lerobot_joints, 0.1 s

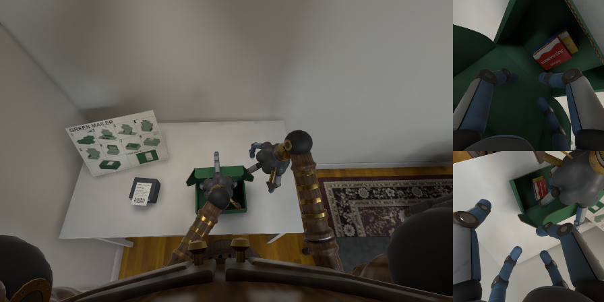R joints -32 -14 27 125 21 -99 -14, 474 -163 298, 17 28 -94, 87 41 28, 141, tips 0 -108 179, 35 0 179, 0 52 179, -35 0 179. L joints -6 -18 -26 102 -28 -59 39, 473 13 146, 54 1 -84, -84 -1 -54, 161, tips 0 42 179, 42 0 179, -1 -138 162, -42 0 179. Torso joints 713. Base. Camera 97 -5 1139, 48 -3 -88, -6 -100 0
{"right_j1.pos": -31.9, "right_j2.pos": -13.8, "right_j3.pos": 26.6, "right_j4.pos": 124.8, "right_j5.pos": 21.3, "right_j6.pos": -99.3, "right_j7.pos": -14.1, "right_grip.pos": 72, "right_thumb_x.pos": 0.0, "right_thumb_y.pos": -108.2, "right_thumb_z.pos": 178.5, "right_index_x.pos": 35.1, "right_index_y.pos": 0.2, "right_index_z.pos": 179.1, "right_middle_x.pos": 0.0, "right_middle_y.pos": 52.3, "right_middle_z.pos": 178.8, "right_ring_x.pos": -34.8, "right_ring_y.pos": -0.1, "right_ring_z.pos": 178.7, "left_j1.pos": -6.4, "left_j2.pos": -17.8, "left_j3.pos": -26.4, "left_j4.pos": 102.2, "left_j5.pos": -27.8, "left_j6.pos": -59.5, "left_j7.pos": 39.0, "left_grip.pos": 82, "left_thumb_x.pos": 0.0, "left_thumb_y.pos": 42.3, "left_thumb_z.pos": 179.0, "left_index_x.pos": 42.4, "left_index_y.pos": 0.0, "left_index_z.pos": 179.1, "left_middle_x.pos": -0.6, "left_middle_y.pos": -137.8, "left_middle_z.pos": 161.7, "left_ring_x.pos": -42.1, "left_ring_y.pos": -0.3, "left_ring_z.pos": 178.7, "t1.pos": 712.7, "forward.pos": 0.0, "left.pos": 0.0, "turn_left.pos": 0.0}

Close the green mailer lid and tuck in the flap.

{"right_j1.pos": -33.0, "right_j2.pos": -13.8, "right_j3.pos": 24.1, "right_j4.pos": 123.5, "right_j5.pos": 20.1, "right_j6.pos": -96.8, "right_j7.pos": -12.2, "right_grip.pos": 72, "right_thumb_x.pos": 0.0, "right_thumb_y.pos": -108.6, "right_thumb_z.pos": 179.0, "right_index_x.pos": 35.2, "right_index_y.pos": -0.2, "right_index_z.pos": 178.6, "right_middle_x.pos": 0.0, "right_middle_y.pos": 52.5, "right_middle_z.pos": 178.7, "right_ring_x.pos": -34.9, "right_ring_y.pos": -0.1, "right_ring_z.pos": 178.6, "left_j1.pos": -6.3, "left_j2.pos": -19.1, "left_j3.pos": -26.5, "left_j4.pos": 97.8, "left_j5.pos": -35.9, "left_j6.pos": -50.1, "left_j7.pos": 45.7, "left_grip.pos": 83, "left_thumb_x.pos": 0.0, "left_thumb_y.pos": 42.6, "left_thumb_z.pos": 179.1, "left_index_x.pos": 41.9, "left_index_y.pos": 0.4, "left_index_z.pos": 179.1, "left_middle_x.pos": -0.5, "left_middle_y.pos": -139.6, "left_middle_z.pos": 160.1, "left_ring_x.pos": -42.3, "left_ring_y.pos": 0.0, "left_ring_z.pos": 178.6, "t1.pos": 712.7, "forward.pos": 0.0, "left.pos": 0.0, "turn_left.pos": 0.0}
